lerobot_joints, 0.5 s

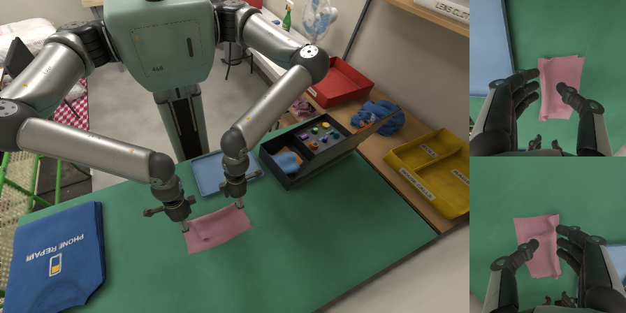R joints 95 24 -115 96 -67 3 -19, 525 -119 105, 0 0 -100, -100 0 0, 29, tips 0 -24 145, 23 22 146, 0 22 146, -23 22 147. L joints 93 18 -111 94 -69 2 -15, 515 72 105, -1 0 -100, 100 -1 -1, 28, tips 0 23 145, 23 -22 147, 0 -22 147, -23 -22 147. Torso joints 773. Base. Camera 828 -50 820, -55 21 -81, 36 93 0
{"right_j1.pos": 95.5, "right_j2.pos": 23.9, "right_j3.pos": -115.0, "right_j4.pos": 95.6, "right_j5.pos": -66.8, "right_j6.pos": 2.7, "right_j7.pos": -18.9, "right_grip.pos": 23, "right_thumb_x.pos": 0.0, "right_thumb_y.pos": -24.0, "right_thumb_z.pos": 144.8, "right_index_x.pos": 23.0, "right_index_y.pos": 21.8, "right_index_z.pos": 146.5, "right_middle_x.pos": 0.0, "right_middle_y.pos": 22.3, "right_middle_z.pos": 146.3, "right_ring_x.pos": -23.0, "right_ring_y.pos": 21.6, "right_ring_z.pos": 146.6, "left_j1.pos": 93.2, "left_j2.pos": 18.3, "left_j3.pos": -111.4, "left_j4.pos": 93.5, "left_j5.pos": -69.4, "left_j6.pos": 2.2, "left_j7.pos": -15.3, "left_grip.pos": 22, "left_thumb_x.pos": 0.0, "left_thumb_y.pos": 23.3, "left_thumb_z.pos": 145.0, "left_index_x.pos": 23.0, "left_index_y.pos": -21.9, "left_index_z.pos": 146.5, "left_middle_x.pos": 0.0, "left_middle_y.pos": -22.0, "left_middle_z.pos": 146.7, "left_ring_x.pos": -23.0, "left_ring_y.pos": -21.9, "left_ring_z.pos": 146.7, "t1.pos": 773.1, "forward.pos": 0.0, "left.pos": 0.0, "turn_left.pos": 0.0}

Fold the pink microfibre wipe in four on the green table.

{"right_j1.pos": 95.2, "right_j2.pos": 23.7, "right_j3.pos": -115.0, "right_j4.pos": 95.6, "right_j5.pos": -66.7, "right_j6.pos": 2.4, "right_j7.pos": -18.8, "right_grip.pos": 34, "right_thumb_x.pos": 0.0, "right_thumb_y.pos": -33.2, "right_thumb_z.pos": 144.8, "right_index_x.pos": 23.0, "right_index_y.pos": 31.0, "right_index_z.pos": 146.5, "right_middle_x.pos": 0.0, "right_middle_y.pos": 31.5, "right_middle_z.pos": 146.3, "right_ring_x.pos": -23.0, "right_ring_y.pos": 31.0, "right_ring_z.pos": 146.6, "left_j1.pos": 92.9, "left_j2.pos": 18.4, "left_j3.pos": -110.9, "left_j4.pos": 93.1, "left_j5.pos": -69.8, "left_j6.pos": 2.2, "left_j7.pos": -12.7, "left_grip.pos": 32, "left_thumb_x.pos": 0.0, "left_thumb_y.pos": 31.6, "left_thumb_z.pos": 145.1, "left_index_x.pos": 23.0, "left_index_y.pos": -30.0, "left_index_z.pos": 146.5, "left_middle_x.pos": 0.0, "left_middle_y.pos": -30.1, "left_middle_z.pos": 146.7, "left_ring_x.pos": -23.0, "left_ring_y.pos": -30.0, "left_ring_z.pos": 146.7, "t1.pos": 773.0, "forward.pos": 0.0, "left.pos": 0.0, "turn_left.pos": 0.0}
